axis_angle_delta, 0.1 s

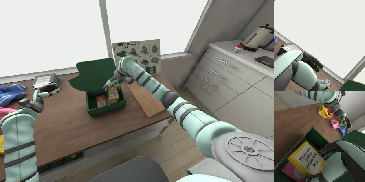R 561 -57 870, 0 0 -100, 10 100 0, 52, tips 13 7 104, 18 72 105, 3 73 105. L 629 223 930, 55 -82 -14, -83 -56 0, 30, tips 13 -18 104, 17 -61 105, 3 -61 105. Base. Head -22 39. Camera 168 -31 1314, 59 -29 -75, -36 -93 7

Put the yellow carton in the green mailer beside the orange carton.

right position: 0.8 1.1 -2.4; rotation: -0.04 -0.06 1.00 6.4; gripper: 3.8; thumb: 0.1 1.8 -0.2; index: 0.0 -1.1 -0.1; middle: 0.0 -0.6 -0.1
left position: 0.0 0.0 0.0; rotation: 0.40 -0.41 -0.82 0.1; gripper: 3.0; thumb: 0.0 0.0 0.0; index: 0.0 0.0 -0.1; middle: 0.0 -0.1 0.0
base: 0.0 0.0 0.0
